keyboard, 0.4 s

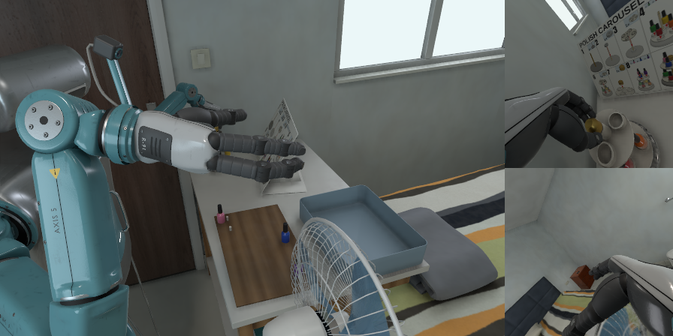R 4 164 365, 84 18 51, 51 6 -86, 96, tips 15 -12 123, 21 106 124, 4 106 125. L -200 609 1438, 2 100 2, -70 3 -71, 27, tips 15 -26 124, 24 -68 125, 7 -68 125. Base. Camera 805, -3 50 87, 100 5 0

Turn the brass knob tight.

L> d1 q43 z2 thumb 0 3 0
